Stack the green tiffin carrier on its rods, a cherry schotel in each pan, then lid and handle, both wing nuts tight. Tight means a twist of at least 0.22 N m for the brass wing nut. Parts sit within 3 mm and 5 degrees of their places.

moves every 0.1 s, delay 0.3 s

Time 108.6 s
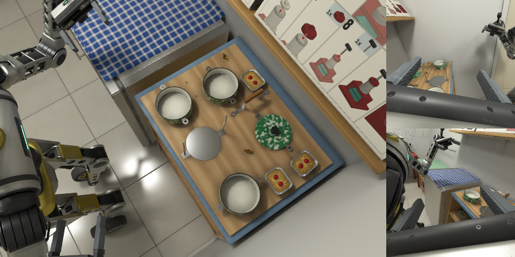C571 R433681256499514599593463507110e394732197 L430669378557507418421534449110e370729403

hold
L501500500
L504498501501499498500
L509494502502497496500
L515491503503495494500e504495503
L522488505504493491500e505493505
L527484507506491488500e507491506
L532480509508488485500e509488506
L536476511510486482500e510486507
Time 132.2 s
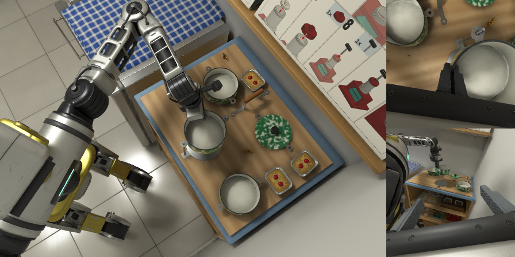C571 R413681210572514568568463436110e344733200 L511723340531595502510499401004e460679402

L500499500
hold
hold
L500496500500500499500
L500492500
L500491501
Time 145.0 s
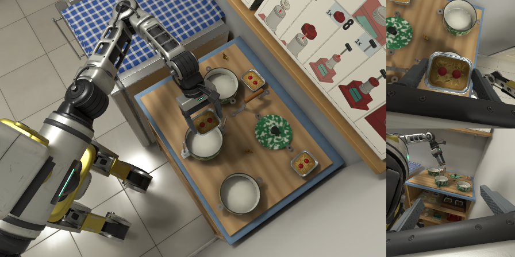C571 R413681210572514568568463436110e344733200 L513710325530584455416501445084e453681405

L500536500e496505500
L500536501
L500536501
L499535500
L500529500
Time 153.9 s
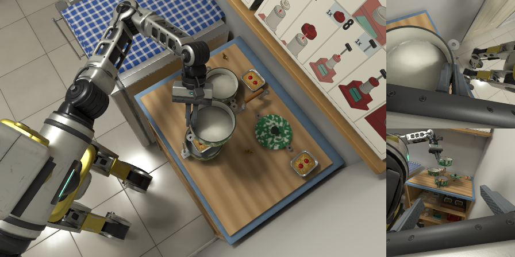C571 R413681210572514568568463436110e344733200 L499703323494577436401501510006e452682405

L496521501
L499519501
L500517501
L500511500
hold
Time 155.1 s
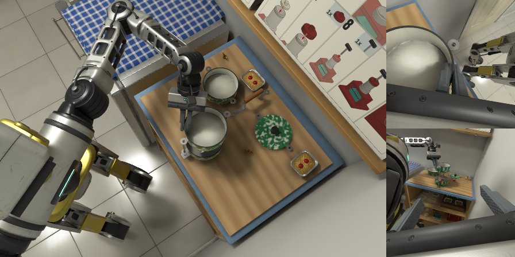C571 R413681210572514568568463436110e344733200 L495716324491577437401501516006e447684406

L500503500
L500504500
L500504500
L500504500
L500504500
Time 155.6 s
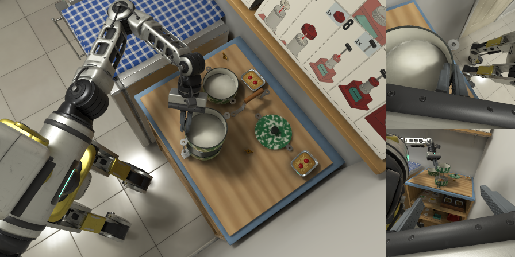C571 R413681210572514568568463436110e344733200 L495717323490577437401501517006e448684406

L500504500
L500503500e500504499
L500502500
hold
hold
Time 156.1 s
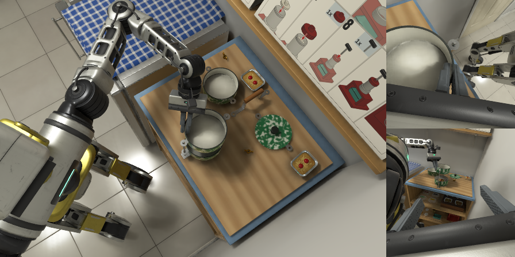C571 R413681210572514568568463436110e344733200 L495719323490577437401501517006e447684406

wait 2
L500500501
L499500501499500500500
L499502501
L500504500
L500505500
L500504500
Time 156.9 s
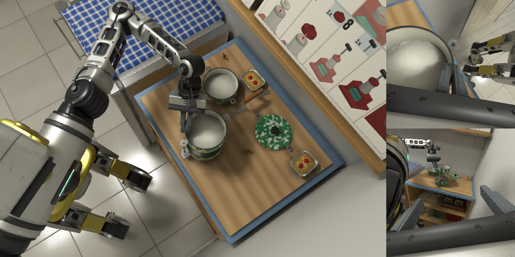C571 R413681210572514568568463436110e344733200 L495720323490577437401501517006e447685406

L500504500
L500504500
hold
hold
hold
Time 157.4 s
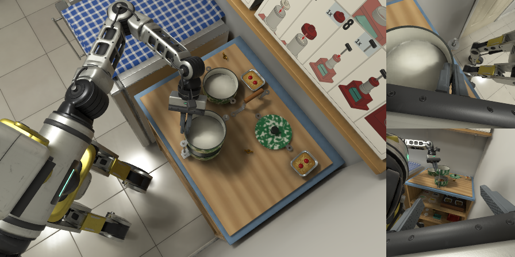C571 R413681210572514568568463436110e344733200 L494722323489576436401501517006e447685406

L500507500
L500515500
L500521500
L500523500
L500520500
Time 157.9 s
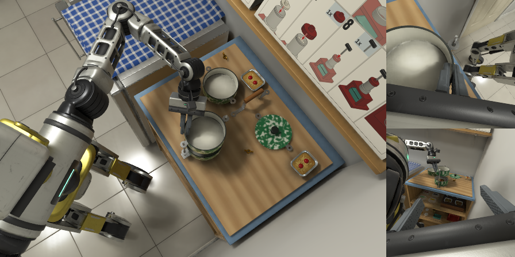C571 R413681210572514568568463436110e344733200 L494725323489576436401501517006e446685406

L500515501
L500511501
L501508500
L500505500
hold
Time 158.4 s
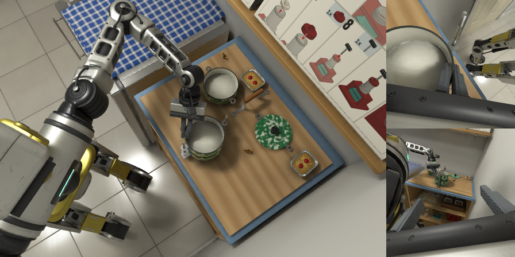C571 R413681210572514568568463436110e344733200 L494735323489576436401500517006e447684406

L500500500500500500500
hold
L500501500500500500518
hold
hold
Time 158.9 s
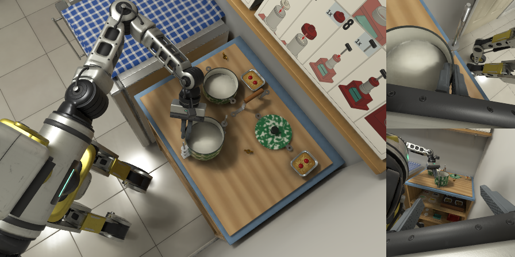C571 R413681210572514568568463436110e344733200 L495737323490577437401501517006e447684406

hold
L500498500
L500493502
L501487504
L501481506
L501477508
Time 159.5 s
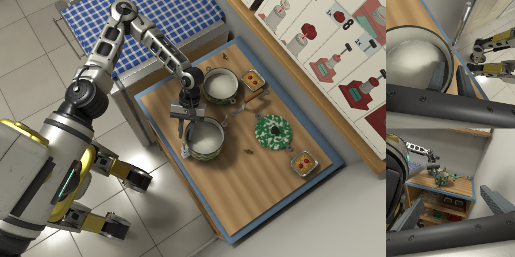C571 R413681210572514568568463436110e344733200 L495737323490577437401501517024e447684406

L501479507e496505500
L501484506
L501492503
hold
hold
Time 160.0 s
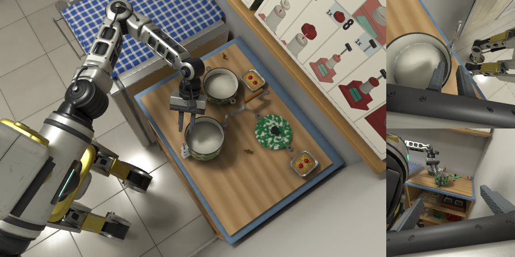C571 R413681210572514568568463436110e344733200 L495727327490577437401501517024e444685407

hold
L505494505500497500540
L512488512500493500540
L524486520500486500540
L534488527500479500540
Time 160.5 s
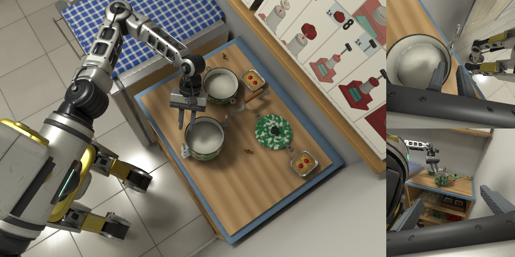C571 R413681210572514568568463436110e344733200 L495725328490577437401501517024e444686407

L540491532500472500500
L542494533500468500500e492503501
L542496533500467500500e493504501
L542497533500467500500e498502500
L542498534500467500500
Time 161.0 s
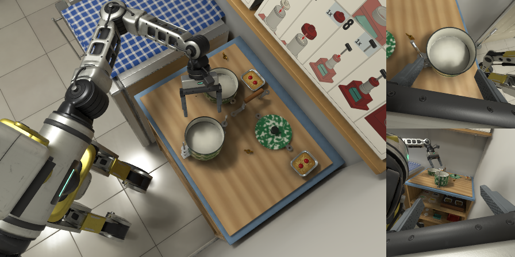C571 R413681210572514568568463436110e344733200 L511719341513577437402500480100e441686408

L542498535500467500500
L541498535501470500500
L538498532501475499500
L529500525500482499500
L520500517500489499500
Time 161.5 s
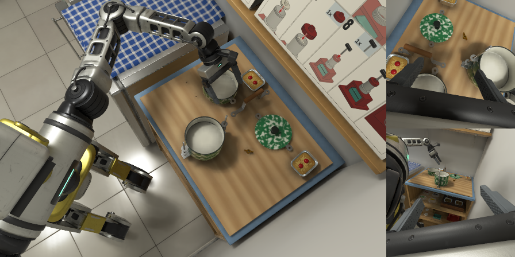C571 R413681210572514568568463436110e344733200 L534717359546577455431499428100e441686408

L510500509501495500500
L503500503
hold
hold
B500500496
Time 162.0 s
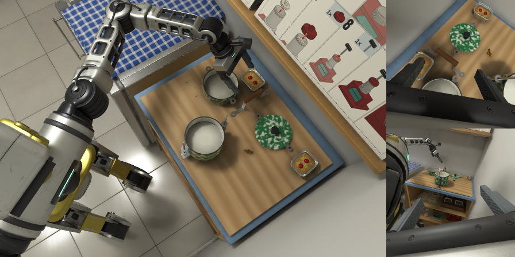C571 R413681210572514568568463436110e344733200 L545717369555577468450500414100e446683407

B500500484
B500500467
L501500498 B500500451
R499500500 B500500439
B500500434
L500500499 B500500434
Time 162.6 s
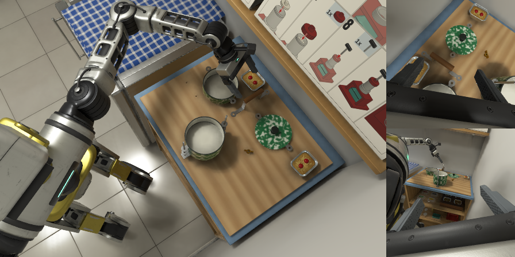C571 R410681210575514564565463433110e340732203 L549717362554577465446500416100e451683404

B500500440
B500500450
L500500501 B500500465
L500500502 B500500482
R501500500
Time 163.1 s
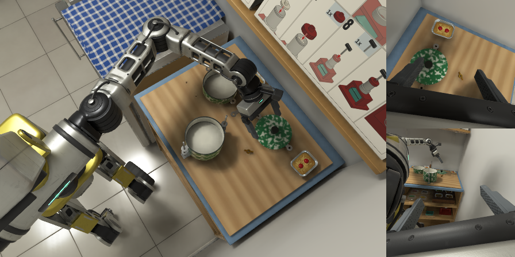C571 R391681208588514545547463420110e321733218 L562717324544577454428500431100e477683388

L500500502
hold
hold
hold
L510503500
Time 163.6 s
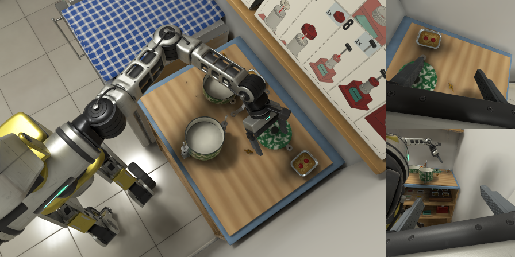C571 R386681209591514539542463417110e317733223 L564717313541577451423501436100e483683382

L521507500
L533515499
L540521499
L543524499
L542524500
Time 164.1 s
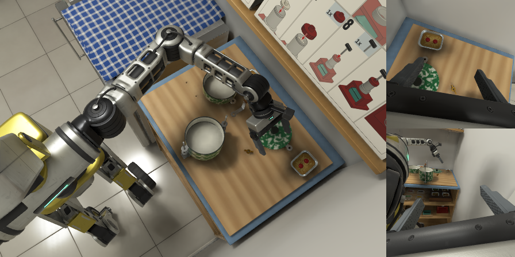C571 R386681209591514539542463417110e317733223 L568719313541577451423500436100e486682381

L534520500
L523514500
L512507500
hold
hold
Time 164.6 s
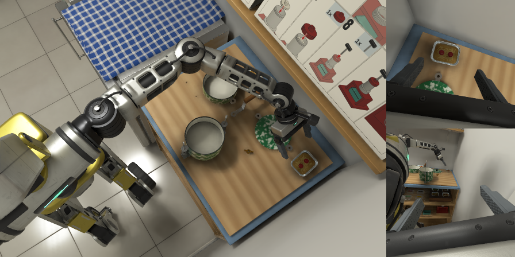C571 R386681209591514539542463417110e317733223 L589730313541577451423500436100e500680367

hold
L504507496499500500500
L508515490
L513524485500501500500
L515527483
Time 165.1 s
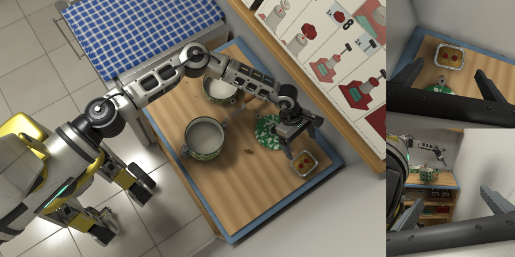C571 R386681209591514539542463417110e317733223 L592732313541577451423500436100e502680365

L514526484500501500500
L511522487
L508518491
L506513493
L503508496
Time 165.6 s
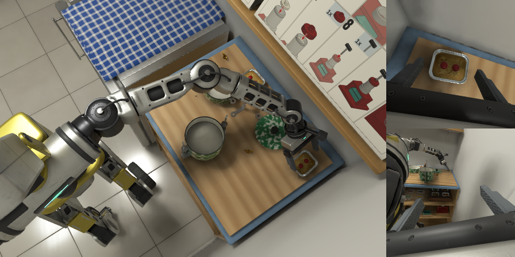C571 R386681209591514539542463417110e317733223 L599745305540577450422500437100e509683353

hold
hold
hold
L500500500500500500481
hold
hold
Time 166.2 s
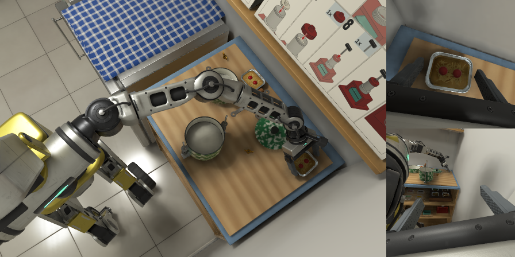C571 R386681209591514539542463417110e317733223 L601749302540577450422500437100e511687347

hold
L498495501
L495486501500500500494
L489475501
L479468502
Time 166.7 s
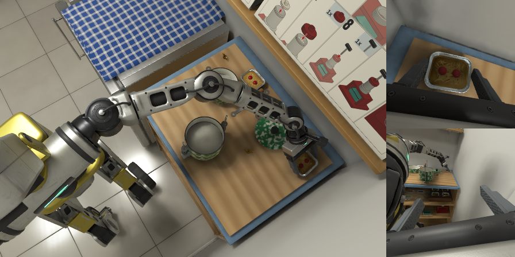C571 R386681209591514539542463417110e317733223 L601749302540576450422500437084e511687347

L470463503
L464463503
L462464503
L463467503
L468473503
